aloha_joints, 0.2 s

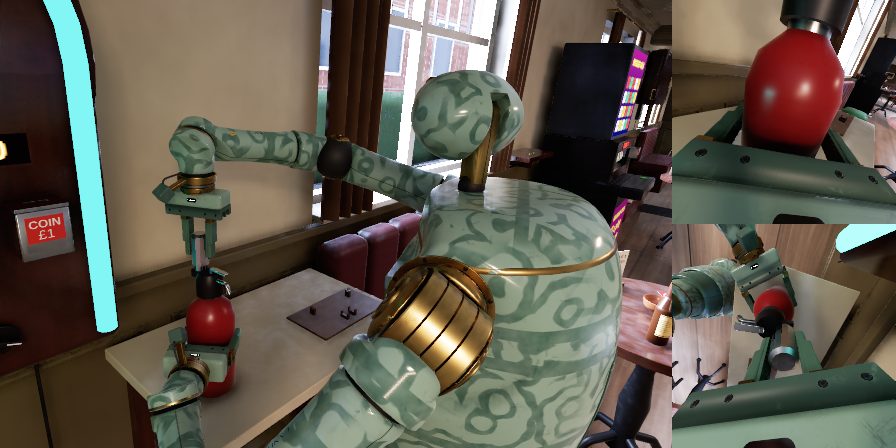R joints 110 0 -93 56 -116 118 95, 535 7 309, 0 -1 -100, 98 19 0, 32. L joints 37 30 -56 85 -40 31 -114, 514 7 124, 36 -93 1, -93 -36 0, 93. Torso joints 383. Base. Camera 3 649 647, 35 -88 -32, -92 -38 6
[0.653, 0.529, -0.976, 1.492, -0.703, 0.545, -1.985, 0.84, 1.921, 0.001, -1.632, 0.982, -2.023, 2.064, 1.666, 0.29, 0.383, 0.000, 0.000, 0.000]

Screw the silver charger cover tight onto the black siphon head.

[0.653, 0.528, -0.979, 1.489, -0.706, 0.542, -1.986, 0.75, 1.904, 0.000, -1.596, 0.987, -2.083, 2.095, 2.183, 0.21, 0.383, 0.000, 0.000, 0.000]
